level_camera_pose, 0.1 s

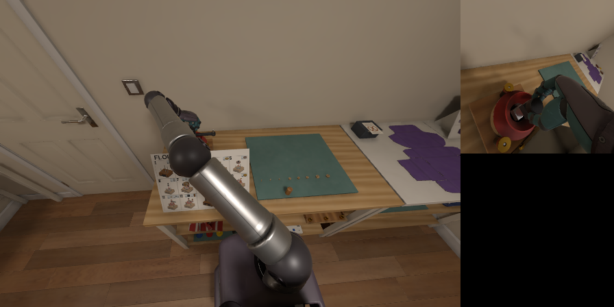R -201 524 609, 1 100 0, 80 0 60, 27, tips 15 25 124, 23 67 125, 6 68 125, -11 43 56, -22 42 51. Base. Camera 758, 0 76 65, 100 0 0
R450631402501600500580500560027t500500500i500500500m500500500r500500500l500500500 B500500500

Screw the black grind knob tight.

R450631402501600499581500558014t500502499
